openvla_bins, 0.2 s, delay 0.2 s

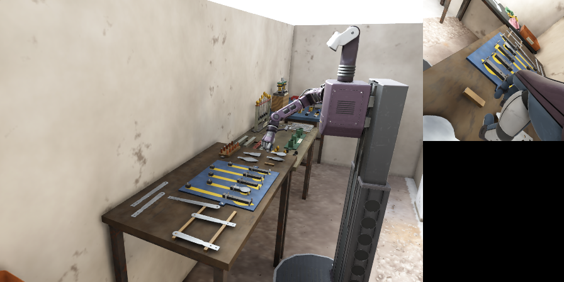R 329 64 1618, -4 96 29, -47 24 -85, 17, tips 14 18 90, 14 60 92, 5 37 62, -8 34 56, -18 33 50. Base. Camera 1462, 1 -95 -32

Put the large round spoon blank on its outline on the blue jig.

145 122 158 126 128 127 55 128 128 128 128 128 128 128 128 128 128 128 128 128 128 128 128 128 128
